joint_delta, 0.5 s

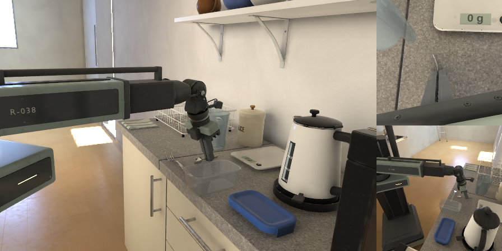R joints -59 126 1 -69 -3, 431 634 22, 18 32 -93, 88 -48 0, 2. Torso joints 611. Camera 650 -329 393, -29 92 -26, 95 31 3

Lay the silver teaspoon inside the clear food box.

R500496501509499498 T547
